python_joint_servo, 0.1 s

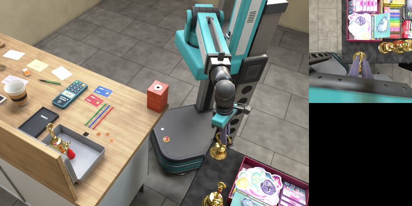R joints -74 92 25 11 -84 -52, 156 576 205, -15 19 -97, 80 59 -1, 10. Torso joints 673. Camera 657 1141 1144, -21 -66 -73, -96 27 3
arm.servo_j([-1.300, 1.611, 0.025, 0.198, -1.464, -0.912])
arm.gripper.move(0.010)
torso.move(0.673)

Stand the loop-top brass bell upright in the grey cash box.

arm.servo_j([-1.221, 1.654, 0.031, 0.185, -1.490, -0.839])
arm.gripper.move(0.000)
